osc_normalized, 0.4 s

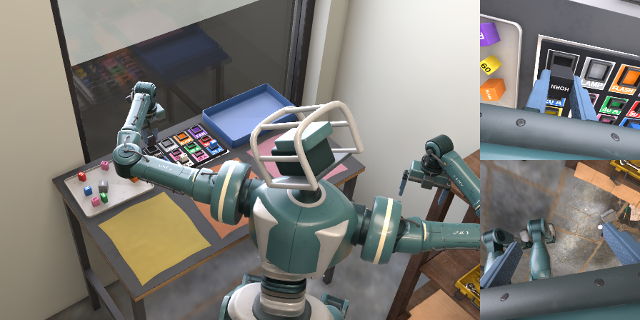R 327 -321 153, 0 0 -100, -1 -100 0, 110. L 359 613 84, 1 0 -100, 79 -61 1, 27. Base. Camera -1021 -112 1493, 69 19 -70, 30 -95 3

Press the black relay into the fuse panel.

[0.000, 0.000, 0.000, 0.000, 0.000, 0.000, -1.00, 0.015, -0.005, -0.101, -0.005, 0.003, 0.020, 1.00, 0.000, 0.000, 0.000]
